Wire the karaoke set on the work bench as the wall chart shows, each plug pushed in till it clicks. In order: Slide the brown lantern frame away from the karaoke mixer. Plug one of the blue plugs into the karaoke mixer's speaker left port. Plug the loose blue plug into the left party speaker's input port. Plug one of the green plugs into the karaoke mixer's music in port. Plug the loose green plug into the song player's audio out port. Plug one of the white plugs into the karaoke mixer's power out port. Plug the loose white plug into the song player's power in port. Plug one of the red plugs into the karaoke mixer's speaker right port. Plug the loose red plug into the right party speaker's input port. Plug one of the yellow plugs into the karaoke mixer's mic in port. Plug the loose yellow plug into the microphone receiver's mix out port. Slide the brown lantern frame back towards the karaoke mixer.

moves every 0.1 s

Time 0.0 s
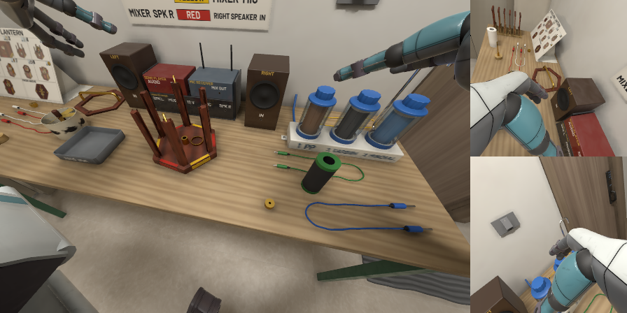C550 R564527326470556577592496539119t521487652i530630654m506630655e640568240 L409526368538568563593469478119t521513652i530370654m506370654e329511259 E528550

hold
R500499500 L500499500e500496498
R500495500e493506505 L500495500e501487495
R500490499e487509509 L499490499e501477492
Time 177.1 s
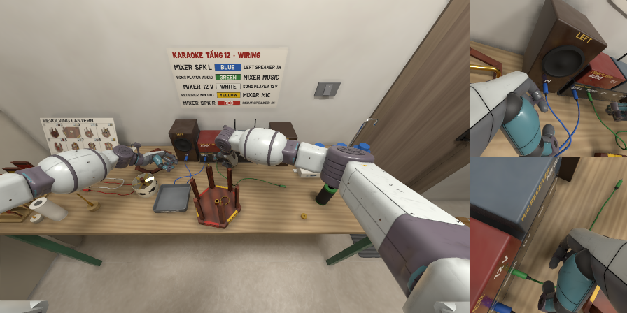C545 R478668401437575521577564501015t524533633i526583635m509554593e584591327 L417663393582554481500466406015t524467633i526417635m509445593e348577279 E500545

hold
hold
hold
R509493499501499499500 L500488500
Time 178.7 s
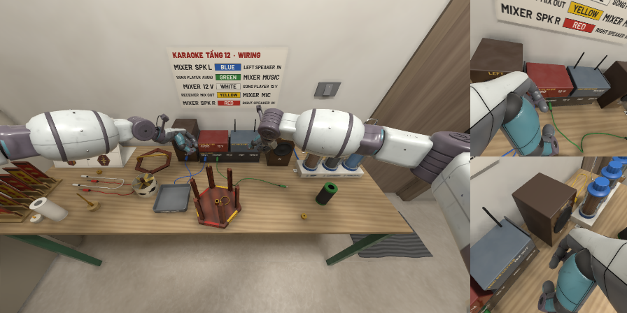C545 R526631393445580525582546535015t524533633i526583635m509554593e631566310 L455627389567572483503475403015t524467633i526417635m509445593e349546289 E500545

R545465493506493495500e536478470 L560495493504502511500
R544465493506493495500e535479468 L560494493504502511500
R544465493506493495500e534480466 L560494493504502510500
R544465492506492495500e533481464 L561494493504502510500
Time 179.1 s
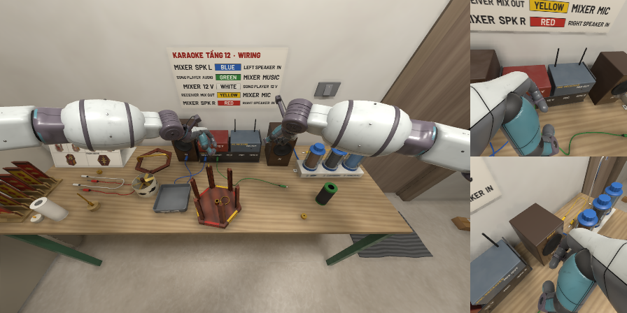C545 R544617390448581527581536547015t524533633i526583635m509554593e645558297 L479626386555582485503480402015t524467633i526417635m509445593e361542303 E500545

R545464493507492496500e532481461 L561494493504502510500
R545465492507493496500e530483459 L561494493504502510500
R546465492507493496500e527484458 L561495492504502510500
R545464492506493495500e525485457 L561494493505502510500
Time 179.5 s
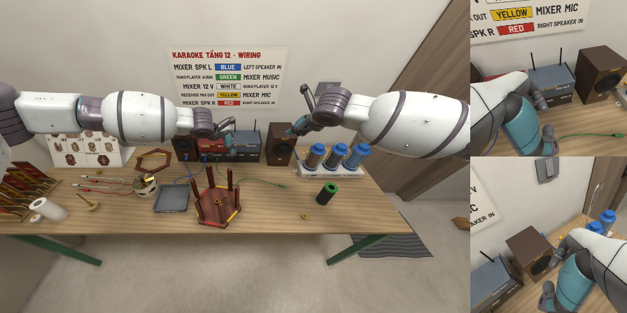C545 R562602387451582529577526558015t524533633i526583635m509554593e657550281 L503623383544589489503486401015t524467633i526417635m509445593e379539318 E500545

R545465492506493495500e523487456 L561496492504502510500
R544465492507493496500e520488456 L561497492504502510500
R545466493507493496500 L560501492504502510500
R545466493507493496500 L558506493504502510500
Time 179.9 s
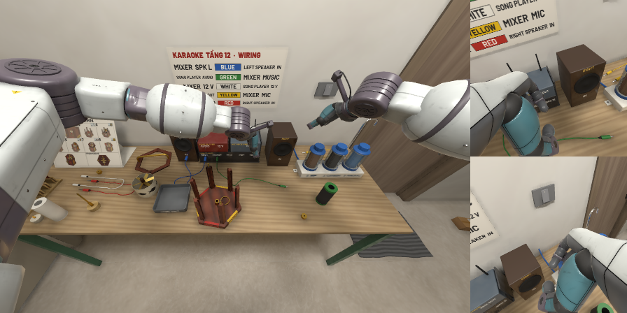C545 R581588384453582532572515567015t524533633i526583635m509554593e666545263 L527623380531595492502491400015t524467633i526417635m509445593e403536331 E500545

R545465493507493495500 L556511493504502510500e567502521
R543466492506493496500 L553518493504502509500e566505517
R541468493506494496500 L549525493504502508500e563511512
R533474494505495497500 L542534493503501506500e556518508
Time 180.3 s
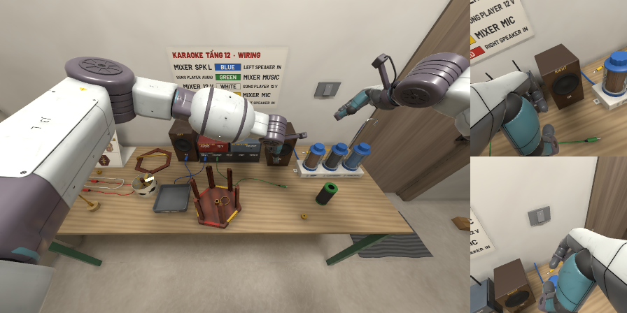C545 R598575381455582535566504575015t524533633i526583635m509554593e670543247 L548630378518598496500496400015t524467633i526417635m509445593e429539339 E500545

R523481496504496498500 L536539495503501505500e549522505
R511491498502498499500 L527544497502501504500e540527503
L520547498502501503500e533530501
L514548499e525531498
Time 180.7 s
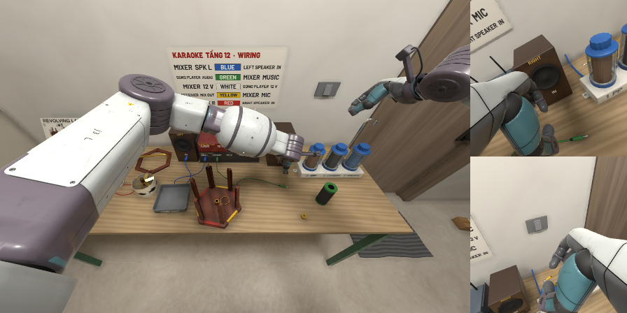C545 R605570380456582536564500577015t524533633i526583635m509554593e671542241 L560647376511599498499498400015t524467633i526417635m509445593e447549340 E500545

L510548499501500501500e520532497
R500500500 L506549499e515533496
L504548498501500500500e512532495
L502540500
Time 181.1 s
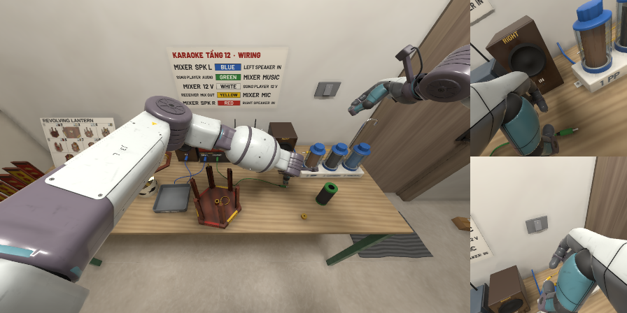C545 R605570380456582536564500577015t524533633i526583635m509554593e672542241 L563666376510599499499499400015t524467633i526417635m509445593e454562339 E500545

L501530500e502527494
L499518499e498520496
Le497511498
hold
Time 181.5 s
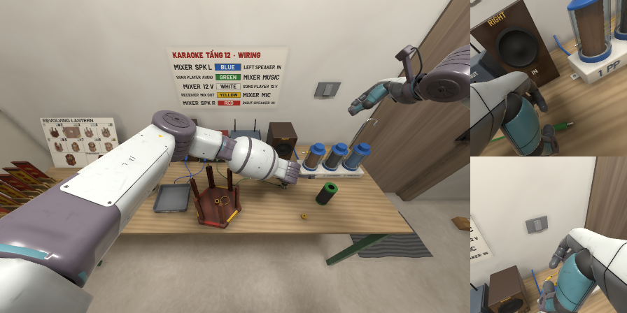C545 R605570380456582536564500577015t524533633i526583635m509554593e672542241 L563675376510599499499500400015t524467633i526417635m509445593e455569337 E500545

hold
hold
hold
L501508500500499500500
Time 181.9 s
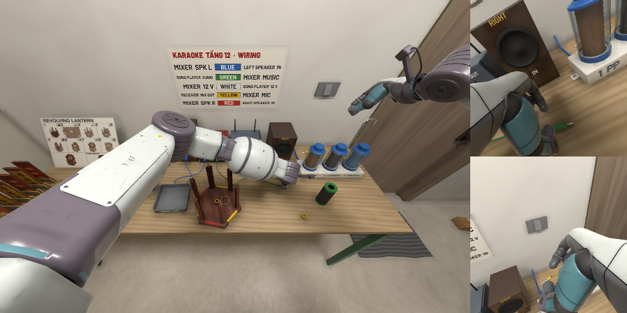C545 R605570380456582536564500577015t524533633i526583635m509554593e672542241 L563675376510599500499500400015t524467633i526417635m509445593e455570337 E500545

L501517500
L502523499500499500500
L502521500e507513497
L502517500e507509497
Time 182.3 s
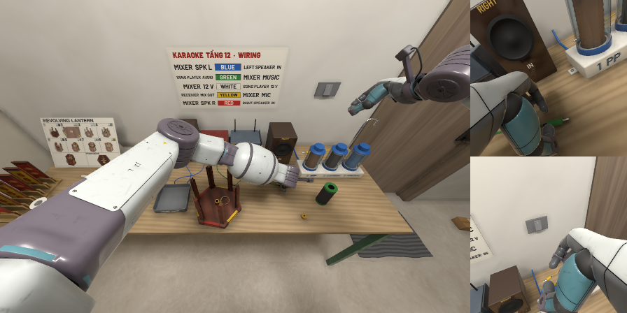C545 R605570380456582536564500577015t524533633i526583635m509554593e672542241 L564682376510599500500500400015t524467633i526417635m509445593e457575335 E500545

L501513500e505507497
L500507500e502505498
hold
hold
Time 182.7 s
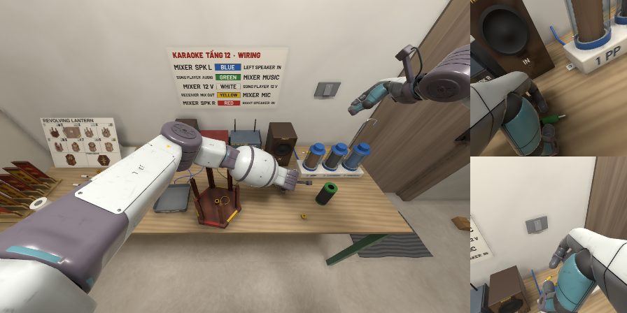C545 R605570380456582536564500577015t524533633i526583635m509554593e672542241 L564686376510599500500500400015t524467633i526417635m509445593e458577335 E500545

hold
hold
L500502500e499505499
L500503500e497509497
Le498509498
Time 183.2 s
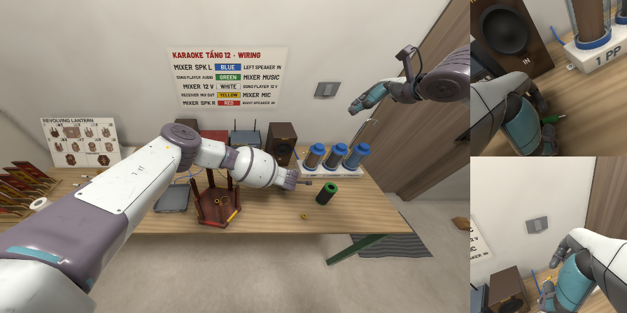C545 R605570380456582536564500577015t524533633i526583635m509554593e672542241 L564686376511599500500500400015t524466633i526418635m509445593e458579335 E500545

Lt501500500
hold
hold
L500501500t500499501i500501501
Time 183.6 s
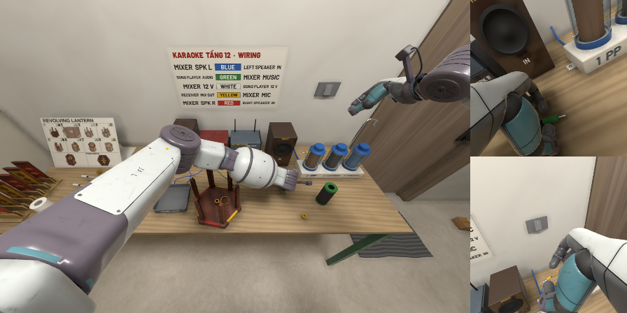C545 R605570380456582536564500577015t524533633i526583635m509554593e672542241 L564686376511599500500500400014t524466633i526418635m509445593e457579334 E500545

L500500501t500495501i500504501
hold
Lt500496500i501505500
Li501505500
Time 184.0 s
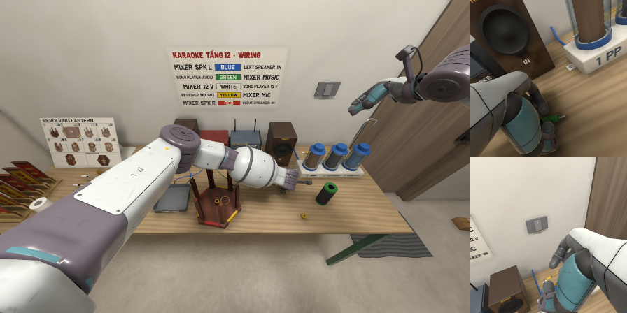C545 R605570380456582536564500577015t524533633i526583635m509554593e672542241 L564686376511599500500500400007t524461634i526423635m509445593e457579334 E500545

Li501505500
Lt500499500i500505500
Lt500497500i500505500
Lt500496500i501505500
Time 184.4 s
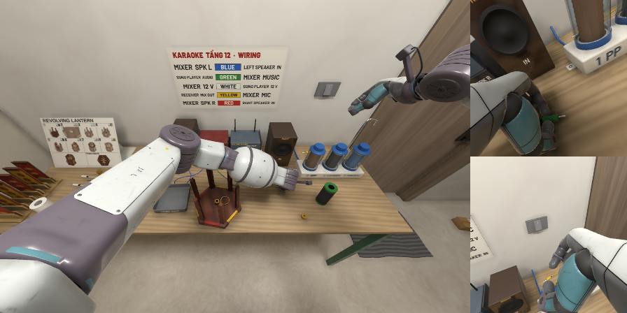C545 R605570380456582537564500577015t524533633i526583635m509554593e672542241 L564686376511599500500500400002t524459633i527429635m509445593e457579334 E500545

Lt500496500i501505500
Lt500498499i500502499
Lt501493496i501507496m500500497
Lt501487493i502512492m500501496
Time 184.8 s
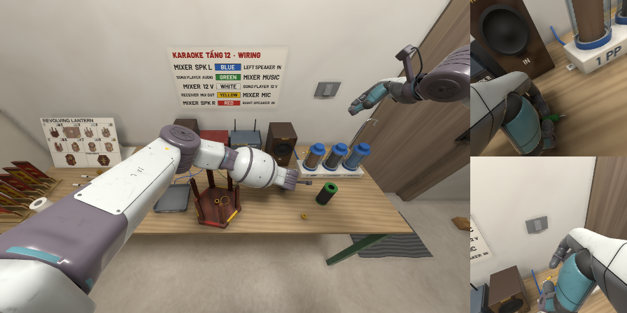C545 R605570380456582536564500577015t524533633i526583635m509554593e672542241 L564686376511599500500500400000t524457633i527431635m509445591e457579334 E500545

L500495500t502486493i503513492
L500484500t502485493i503514492m500500496
L497471502m500500496e492481506
L493464503500499500500i502514492m500500496e488475507
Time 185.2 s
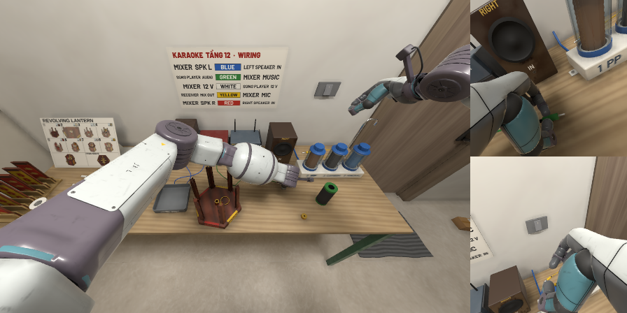C545 R605570380456582537564500577015t524533633i526583635m509554593e672542241 L564678377511599500500500400000t524456632i527431635m509446586e455576335 E500545

L485460507m500500496e480472508
L475460510500498499500e471472507
L466460515499497499500m500500496e463471506
L462460516499497499500e461471504
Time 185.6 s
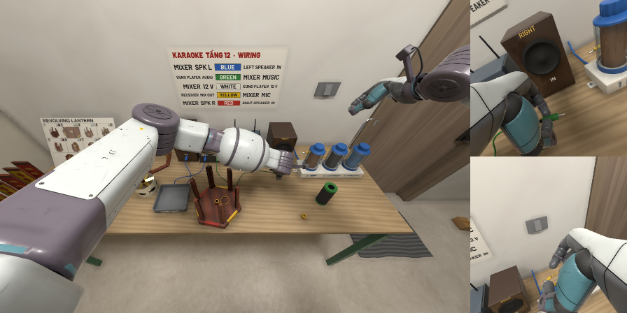C545 R605570380456582537564500577015t524533633i526583635m509554593e672542241 L553662381512599501503501400000t525456632i527431635m509446582e444565338 E500545

R496506500498499501500 L461460516499498500500m500499497e461471502
R491516499496497503500 L461461516500498500500e461471500
R485529499493494506500 L461461517500497499500e461472498
R480542499490491510500 L459465516499496499500e461475495
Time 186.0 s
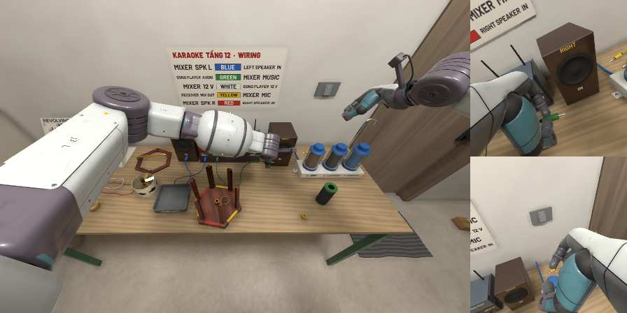C545 R600578379449582528559509580015t524533633i526583635m509554593e671543242 L538646387513599502507501400000t525456632i527431635m509445580e429553338 E500545

R476550499488490512500 L455468515499494500500e461477493
R474551499487490512500 L452472514499493501500e461479492
R473553498487490512500 L449478512499492501500e462483490
R473553498487489512500 L446484511499490501500e462487489
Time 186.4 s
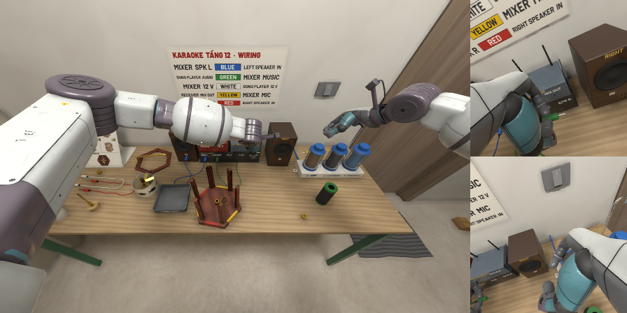C545 R589599378434575506544533584015t524533633i526583635m509554593e670546249 L518636392513599502517500401000t525456632i527431635m509445580e413545335 E500545

R473551498488489512500 L445487510500489501500e464489487
R473553498487489512500 L444495508499488501500e466493487
R473554498487490512500 L444498507499487502500e468495487
R472553499487490512500 L444498507499487502500e470496486
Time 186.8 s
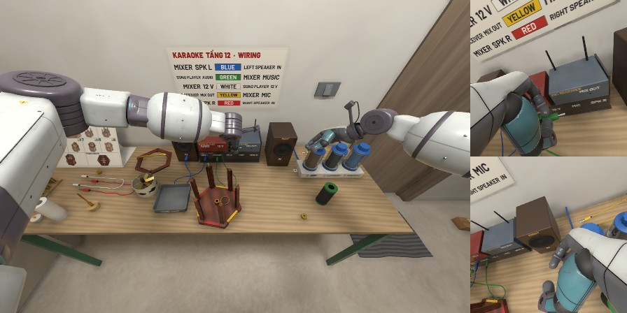C545 R577619376423562482524553581015t524533633i526583635m509554593e666552260 L495633395511599504534500406000t525456632i527431635m509445580e398542329 E500545

R471553499488490512500 L443500506499486502500e471497485
R470551499488490512500 L443499507499486502500e471496485
R467549499490492510500 L445501505499486502500e474499486
R462545500492494507500 L449504504499485501500e478502487
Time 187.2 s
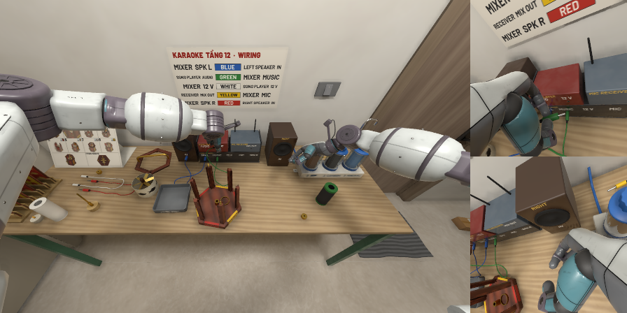C545 R564639374419545463505568573015t524533633i526583635m509554593e659562274 L473633397509600504551499414000t525456632i527431635m509445580e386541323 E500545

R457536502495496505500 L458505502499483500500e484503490
R454530502497498503500 L468508500498482499500e492505494
R452527502498499501500 L480513497497483498500e498509499
R451522504 L489513498498484497500e502509501
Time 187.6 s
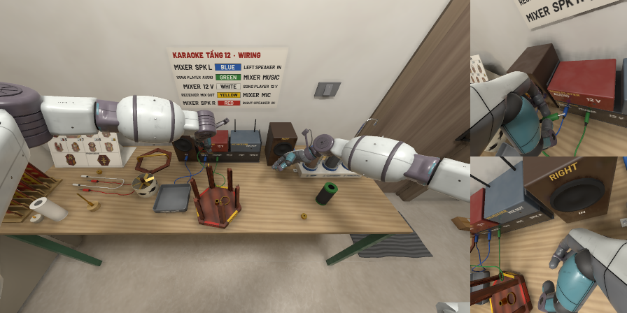C545 R546651375419540458499571570015t524533633i526583635m509554593e651571285 L461637397511599504570495429000t525456632i527431635m509445580e381543320 E500545

R451521504 L495513497498485497500
R451522503 L497514496498485497500
R457518503 L496514495498484497500
R465514503e483508518 L497515495498484497500
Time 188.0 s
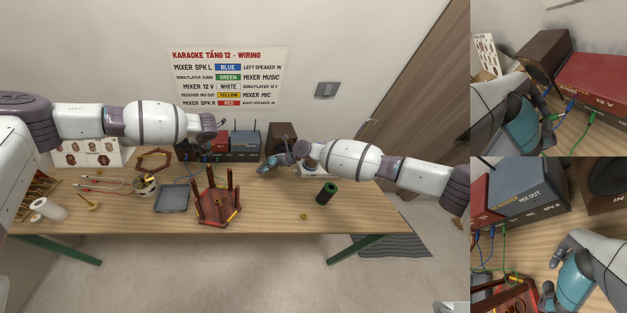C545 R527659377419540458499571570015t524533633i526583635m509554593e641578295 L459643396515599505584490446000t525456632i527431635m509445580e383548321 E500545

R478509502e489503512 L497514495498485497500
L498514495498485497500
L497512495498485497500e504509501
L498514494498485496500e504509501
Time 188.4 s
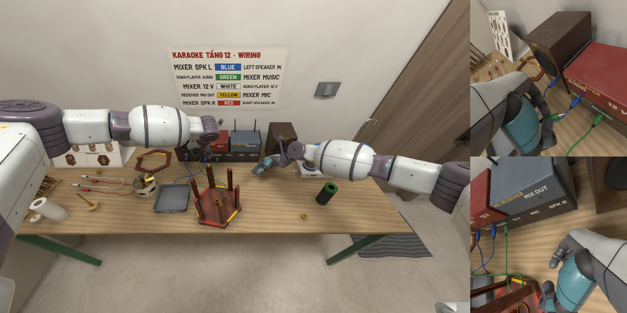C545 R523660377419541459500571570015t524533633i526583635m509554593e638578298 L458648394519598505592484465000t525456632i527431635m509445580e384553322 E500545

L497515495498485496500
R500501500 L496515496498485497500
L496515496497484497500
L496513496498485496500
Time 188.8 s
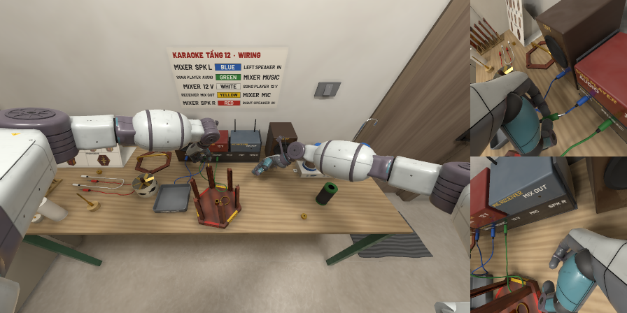C545 R523661377419541459500571570015t524533633i526583635m509554593e638578298 L457654392523597507597478487000t525456632i527431635m509445580e385558322 E500545

L497512495498486496500
L497510496499489497500
L499507497499493499500
L499504499499497500500
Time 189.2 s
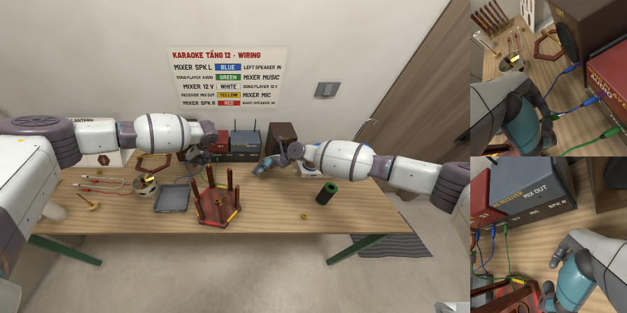C545 R523661377419541459500571570015t524533633i526583635m509554593e638578298 L457658391525596509597475500000t525456632i527431635m509445580e385562321 E500545

hold
hold
hold
L501499508500496499500e506497504
L501498517499492499500
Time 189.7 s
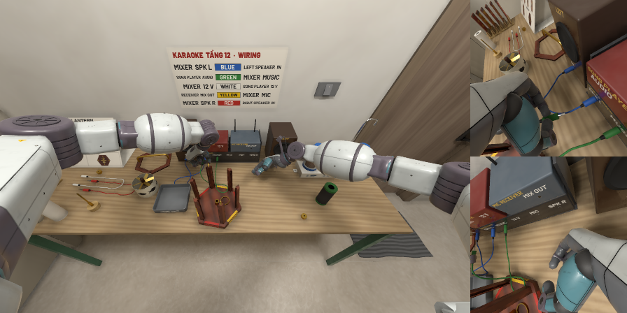C545 R523661377418541459500571570015t524533633i526583635m509554593e638578298 L456658392525596509597474502000t525456632i527431635m509445580e386562322 E500545

L501497528498489500500
L501499531498488500500
L501499530499491500500
L500499524500495500500
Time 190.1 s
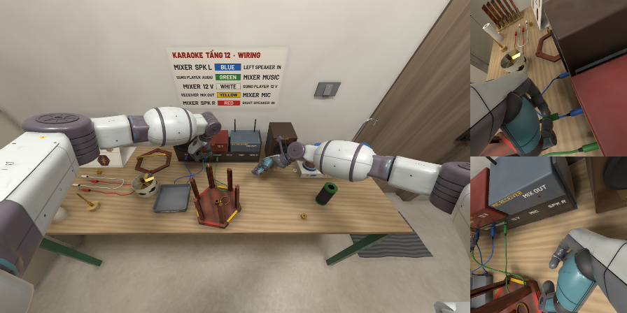C545 R523661377418541459500571570015t524533633i526583635m509554593e638578298 L456657403525596510595474517000t525456632i527431635m509445580e394563326 E500545

L500499514500498500500
hold
hold
hold
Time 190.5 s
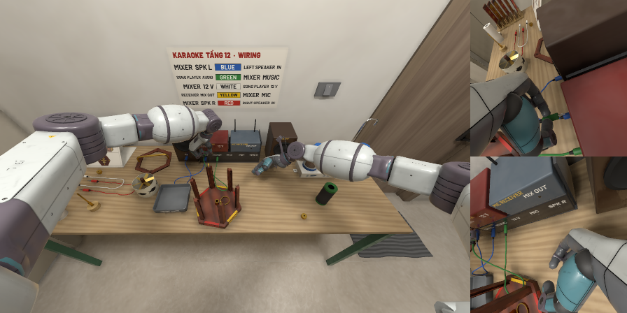C545 R523661377419541459500571570015t524533633i526583635m509554593e638578298 L456656407525596510595474519000t525456632i527431635m509445580e397564327 E500545

hold
L500501505500499500500
L500502509499498500500e509499505
L500501510
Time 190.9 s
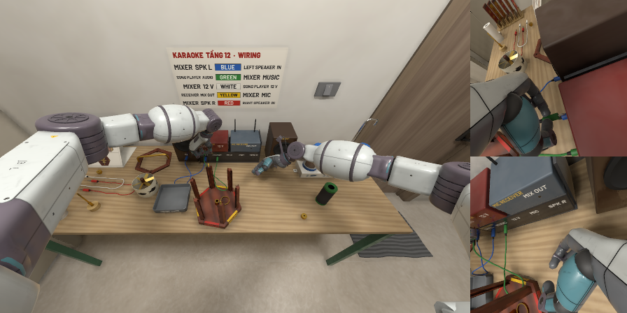C545 R523661377419541459500571570015t524533633i526583635m509554593e638578298 L457657409524596510594474520000t525456632i527431635m509445580e399564328 E500545

L500500509
L500499508
L500499507
hold
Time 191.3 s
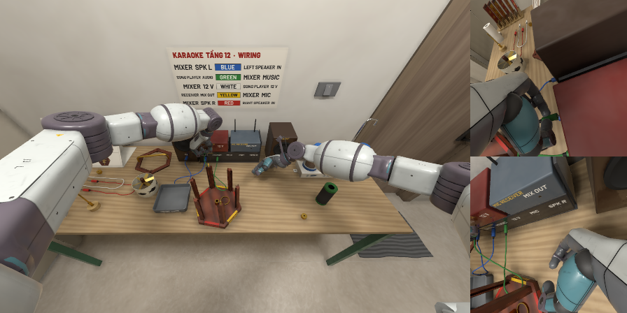C545 R523660377418541459500571571015t524533633i526583635m509554593e638578298 L456657411524596510594474521000t523456632i527431635m509445580e401564329 E500545

hold
L500501505
hold
hold
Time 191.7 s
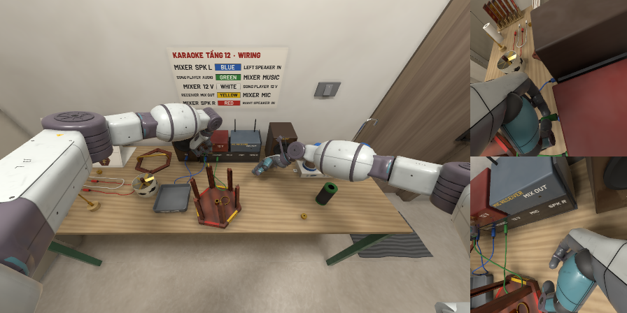C545 R523660377418541459500571570015t524533633i526583635m509554593e638578298 L456657411524596510594474521000t522456632i527431635m509445580e401564329 E500545

L500500500
L500500496
L501500495499499500500
L502498497498498500500
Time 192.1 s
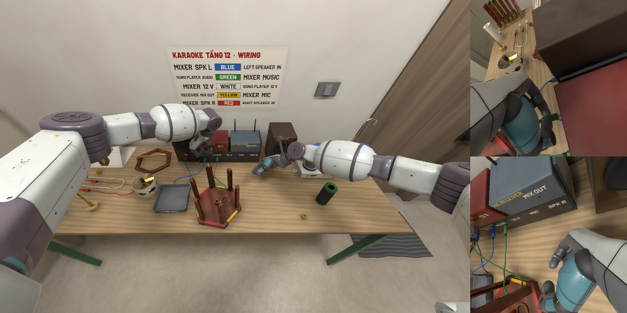C545 R523661377418541459500571570015t524533633i526583635m509554593e638578298 L456657410524596510594474521000t523456632i528431635m509445580e400564328 E500545

L502497502t504486494i503515491m500499499
L501498505
R500500500 L500500507
L499500507
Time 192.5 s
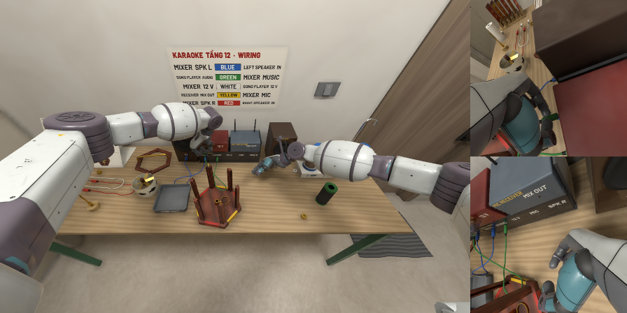C545 R523661377418541459500571570015t524533633i526583635m509554593e638578298 L457656411524597509594474523000t524456633i528432635m509444579e402564329 E500545

L499500505
hold
L500500502
hold
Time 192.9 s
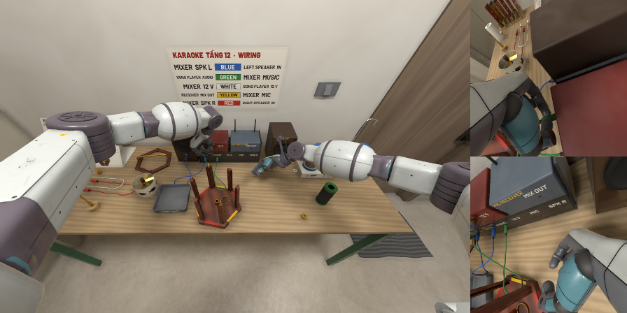C545 R523660377418541459500571570015t524533633i526583635m509554593e638578298 L457656412524597509594474523000t524456633i528432635m509444579e402564329 E500545

hold
L499500505
L499500508
L500500510
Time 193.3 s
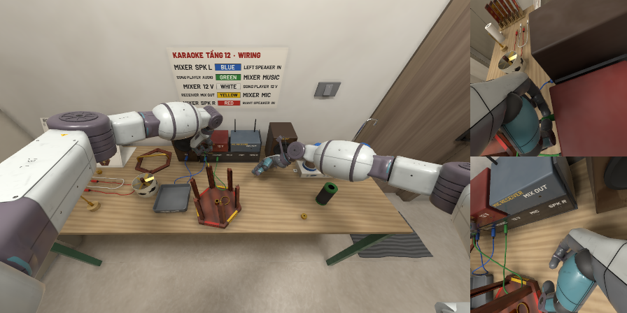C545 R523660377418541459500571570015t524533633i526583635m509554593e638578298 L457656413524597509594474523000t523456632i528431635m509444579e403564330 E500545

L500500511
L500500512
L500500512
Lt504486493i503515491
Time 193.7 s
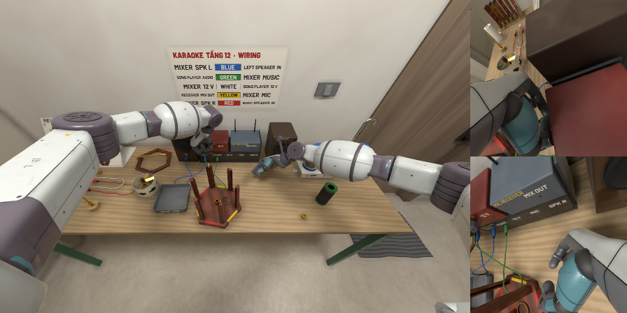C545 R523660377418541459500571571015t524533633i526583635m509554593e638578299 L456656416524597509594474523000t521455632i528431635m509444579e405565331 E500545

hold
L501500508
hold
hold
L500500505t506490495i503512493e503496502
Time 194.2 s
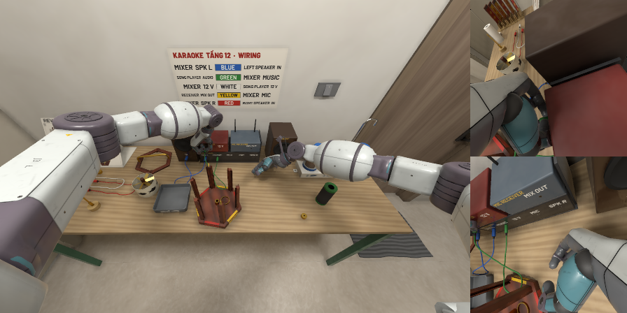C545 R523660377419541459500571571015t524533633i526583635m509554593e638578299 L456656416524597510594474523000t520455632i527431636m509444579e405565331 E500545

L500500504t506493497i502510495
L500500502500500500500t505495498i501508496
L500501501t505496498i500507496
L500501499t504496498i501506497
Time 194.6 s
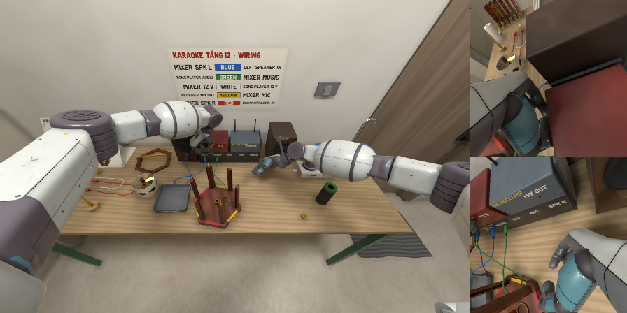C545 R523661377418541459500571570015t524533633i526583635m509554593e638578298 L456656415524597510594474523000t521456632i527431636m509444579e404564330 E500545

L501501498t504497498i501505497
L501500498t503497499i501504498
hold
Li500503498
Lt502497499
hold
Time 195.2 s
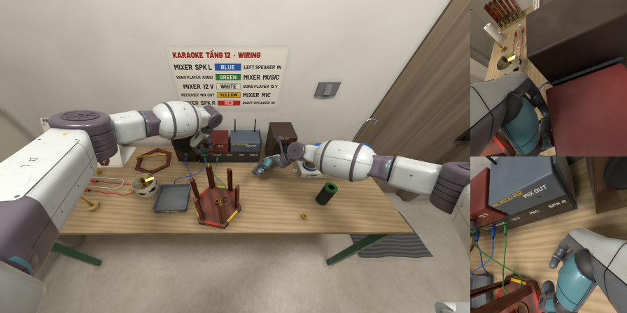C545 R523661377418541459500571570015t524533633i526583635m509554593e638578298 L456656415524597510594474523000t522457632i528431635m509444579e404564330 E500545

Lt501498499i501502499
Lt499500500i500501500
Lt500501500i500499500
hold
Lt500501500i500499500
Lt500502500i500499500
Lt500506501i499495500m500500501
Lt501509500i498488499m500501506
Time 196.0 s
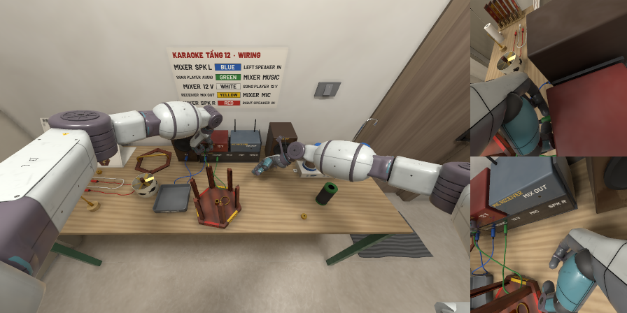C545 R523661377418541459500571570015t524533633i526583635m509554593e638578298 L456656414524597510594474523006t522462633i527427635m509444579e404564330 E500545

Lt501508501i498487500m500500507
Lt501504500i499492500m500500507
Lt501500500i500498500m500500507
Lt501499500m500501506
